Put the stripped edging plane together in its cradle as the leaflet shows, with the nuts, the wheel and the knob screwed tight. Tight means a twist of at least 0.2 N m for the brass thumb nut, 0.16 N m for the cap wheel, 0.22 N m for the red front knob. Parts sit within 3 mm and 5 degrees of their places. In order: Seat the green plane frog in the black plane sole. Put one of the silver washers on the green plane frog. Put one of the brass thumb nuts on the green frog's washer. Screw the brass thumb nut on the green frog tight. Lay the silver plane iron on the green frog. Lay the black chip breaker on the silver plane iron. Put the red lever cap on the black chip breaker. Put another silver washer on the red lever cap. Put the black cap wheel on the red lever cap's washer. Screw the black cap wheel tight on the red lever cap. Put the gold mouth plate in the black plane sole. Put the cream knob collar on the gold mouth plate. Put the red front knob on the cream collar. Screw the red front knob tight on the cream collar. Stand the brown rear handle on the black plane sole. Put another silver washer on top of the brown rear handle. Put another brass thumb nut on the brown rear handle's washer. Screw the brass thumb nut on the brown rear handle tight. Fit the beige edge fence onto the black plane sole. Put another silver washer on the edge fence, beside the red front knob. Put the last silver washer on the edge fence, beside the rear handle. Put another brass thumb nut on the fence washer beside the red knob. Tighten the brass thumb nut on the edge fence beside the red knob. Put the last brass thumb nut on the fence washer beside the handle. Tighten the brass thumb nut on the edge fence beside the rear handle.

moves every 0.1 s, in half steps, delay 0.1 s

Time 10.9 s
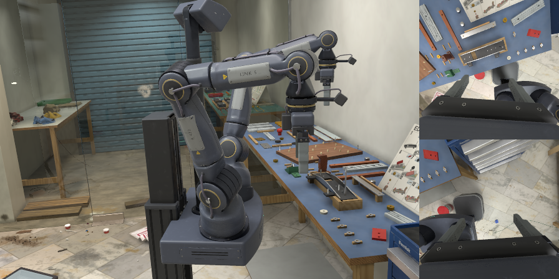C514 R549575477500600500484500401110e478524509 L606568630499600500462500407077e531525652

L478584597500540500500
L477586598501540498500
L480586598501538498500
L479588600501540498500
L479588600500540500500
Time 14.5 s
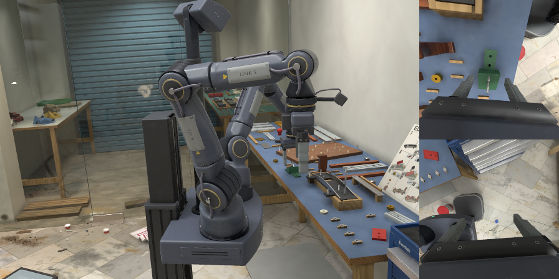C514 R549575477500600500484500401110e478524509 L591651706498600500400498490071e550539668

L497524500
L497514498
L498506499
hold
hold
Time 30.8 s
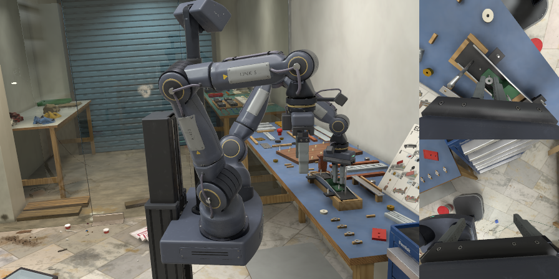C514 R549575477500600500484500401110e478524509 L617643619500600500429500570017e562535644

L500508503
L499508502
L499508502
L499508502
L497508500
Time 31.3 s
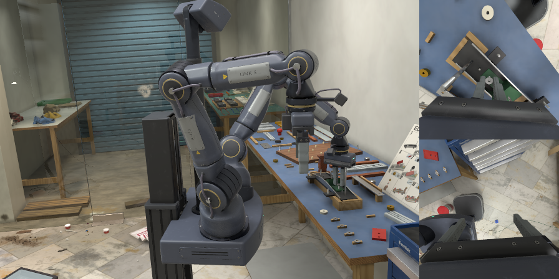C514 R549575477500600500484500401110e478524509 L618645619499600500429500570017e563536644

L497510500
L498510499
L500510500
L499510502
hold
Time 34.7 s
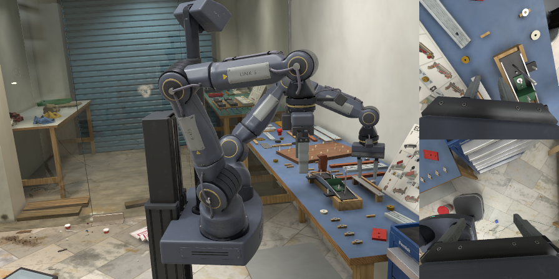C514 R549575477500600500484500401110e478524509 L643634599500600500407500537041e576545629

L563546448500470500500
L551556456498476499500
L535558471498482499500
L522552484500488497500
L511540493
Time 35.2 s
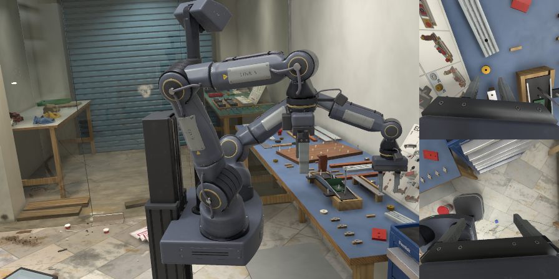C514 R549575477500600500484500401110e478524509 L654646589500600500402500519041e587560618

L504526498
L499512502500500500500
hold
hold
L497508500
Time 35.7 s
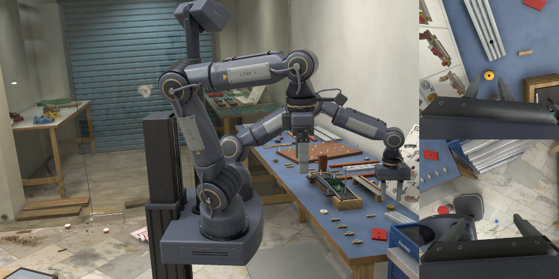C514 R549575477500600500484500401110e478524509 L655651589500600500402500517041e588562618

L497520500
L499528502500502500500
L500530500
L498524499
L497514500
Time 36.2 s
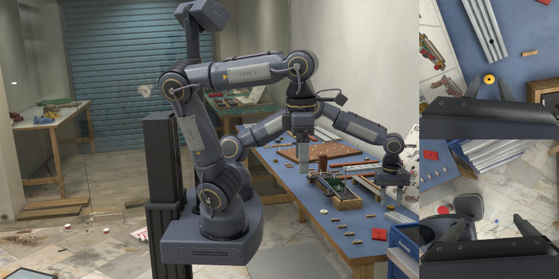C514 R549575477500600500484500401110e478524509 L655657589500600500402500518041e590566617

L499506502
hold
hold
L497498500500500500460
hold
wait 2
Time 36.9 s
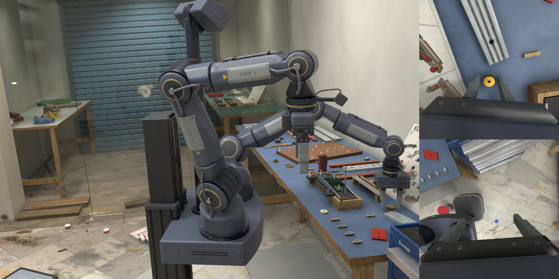C514 R549575477500600500484500401110e478524509 L655658589500600500402500518041e590566617

hold
hold
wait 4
L498482503
L495462504e488480499
L475434509498496499500e472450506
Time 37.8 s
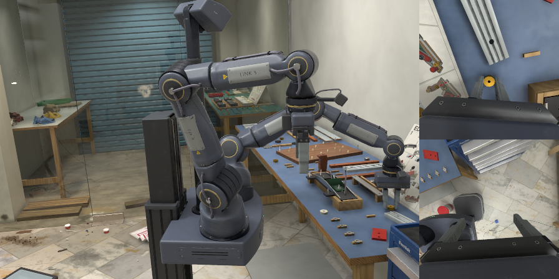C514 R549575477500600500484500401110e478524509 L655655589500600500402500518024e589564617

L455416516500494500500
L436402524500490500500
L426400527500488500500
L420398529500488500500
L418400530500488503500
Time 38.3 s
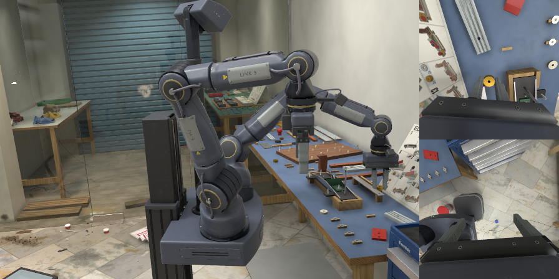C514 R549575477500600500484500401110e478524509 L642634593501600499401501511024e573543625

L417408535500484503500
L415418541500480503500
L423442541500478500500
L434464540500478500500
L453486532500482503500
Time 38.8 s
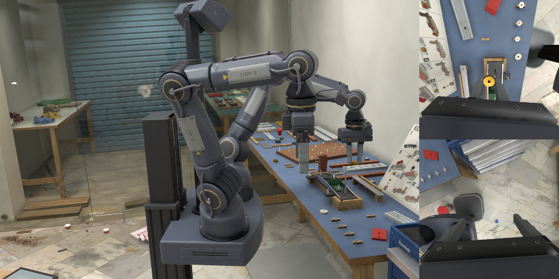C514 R549575477500600500484500401110e478524509 L622615602501600499400501495024e553529635

L466494527500484503500
L470500525502484501500
L468506528500482500500
L471526538500476500500
L480548545500470500500
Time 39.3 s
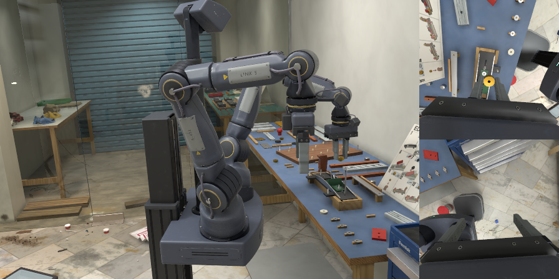C514 R549575477500600500484500401110e478524509 L613616611500600500403500477024e547527640

L505570539500470500500
L525584530500474500500
L532582517500482500500
L526568512501488498500
L514546505500494497500
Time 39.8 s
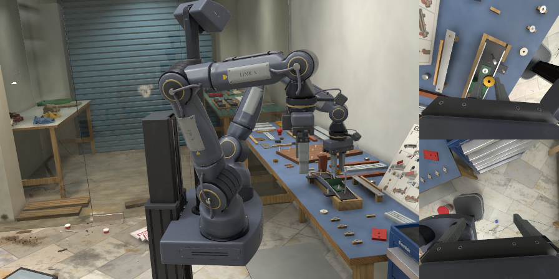C514 R549575477500600500484500401110e478524509 L617634617500600500409499459024e557531637

L503528502
L499512502
L497504500500500500500
hold
hold
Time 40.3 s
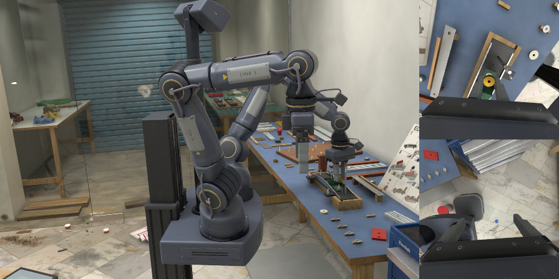C514 R549575477500600500484500401110e478524509 L618640618501600500410500457024e559533637

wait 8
L499500502
L498502503
L496506505
L496508505
L496508505
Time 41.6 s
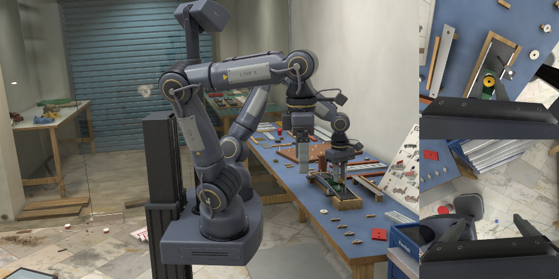C514 R549575477500600500484500401110e478524509 L618641618500600500410500457024e559533637

L498508506
L496508505
L498506503
L499506502502500501500
L499506502
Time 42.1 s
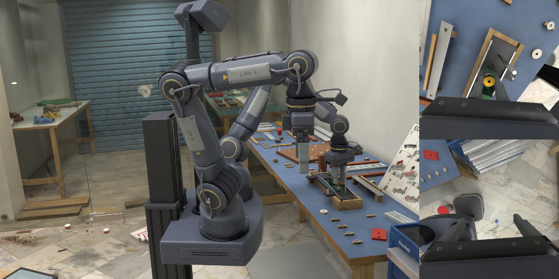C514 R549575477500600500484500401110e478524509 L618643619500600500410500457024e560533637

L497508500
L497508500
L497508500
L500506500
hold
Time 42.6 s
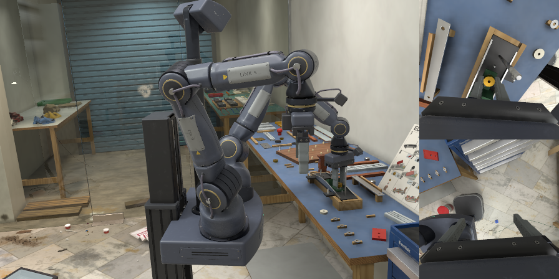C514 R549575477500600500484500401110e478524509 L618645619499600501410500457024e562534636

L500502500
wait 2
L499500502498502499505
L499500502498508499500
L499498502498540499500
L499498502500572500500
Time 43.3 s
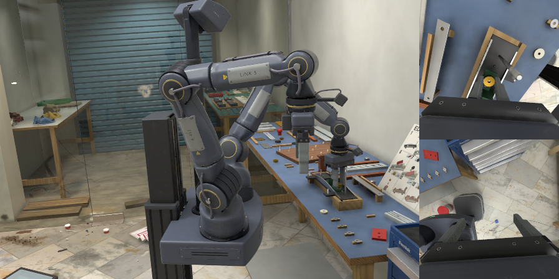C514 R549575477500600500484500401110e478524509 L618645619500600500406500467024e562534637

L499498502500590500500
L499498502501594498500e504504518
L499498502501596498500
L499498502500594500500
L499498502500596500500
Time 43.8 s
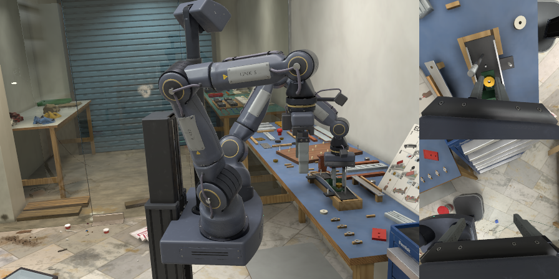C514 R549575477500600500484500401110e478524509 L618645619500600500411500546024e563536643

L499498502500590500514
L499498502500556500507
L499498502500512500500
L499498502501456498500
L499498502501410498500
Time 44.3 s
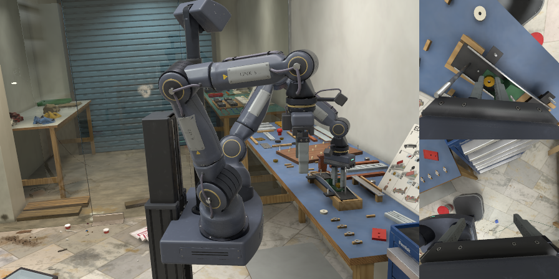C514 R549575477500600500484500401110e478524509 L618645619500600500429500571031e563537645

L498500499498386499500
L498500499498382499500
L497500500500382500500
L497498500499382502500e497492462
L499498502499384502500
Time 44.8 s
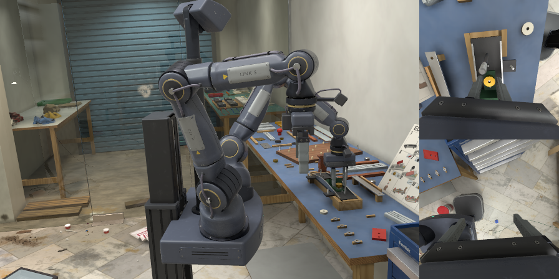C514 R549575477500600500484500401110e478524509 L618645619500600500401500487031e562534638

L500498500500390500491
L497498500500432500500
L497498500500482500500
L499500502500544500500
L500500500500590500495
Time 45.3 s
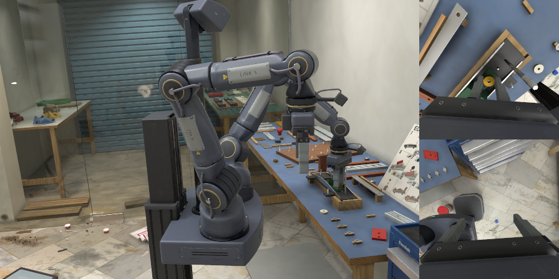C514 R549575477500600500484500401110e478524509 L618645619500600500419500441024e562534634

L499500502500612500500
L499500502500618500500
L499500502501618498500
L499500502501616498500
L499500502500616500500
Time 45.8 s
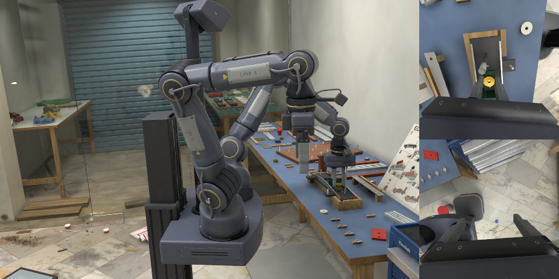C514 R549575477500600500484500401110e478524509 L618645619500600500404500528024e563536642

L499500502500610500500
L499500502498570499500
L499500502498528499500
hold
hold
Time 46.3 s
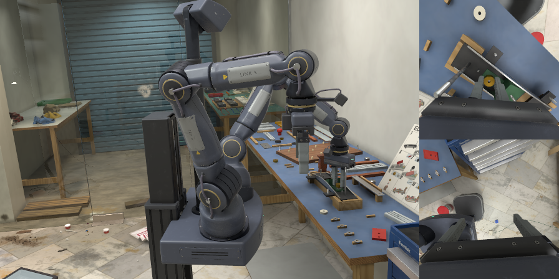C514 R549575477500600500484500401110e478524509 L618645619500600500439500579024e563537647

L499500502500498500514
L499500502500488500507
L499500502500450500500
L499500502500410500500
L498498499500390500500e496488466
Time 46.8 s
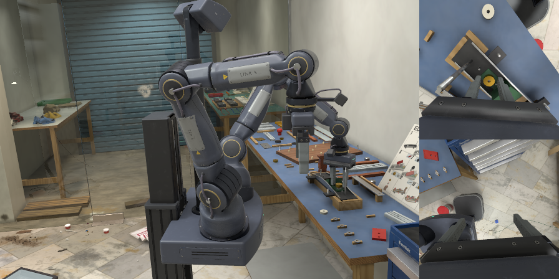C514 R549575477500600500484500401110e478524509 L618646619500600500417500556031e563537645

L498498499500384500500
L498498499500384500500
L497498500500382500500
L497498500500382500500
L497498500500390500491
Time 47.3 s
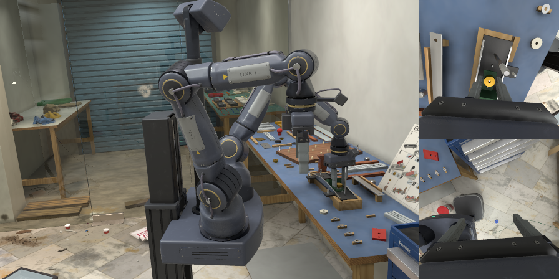C514 R549575477500600500484500401110e478524509 L618645619500600500410500457031e562534636

L497498500500430500500
L499498502500484500500
L499500502500544500500
L499500502500590500495
L499500502500612500500
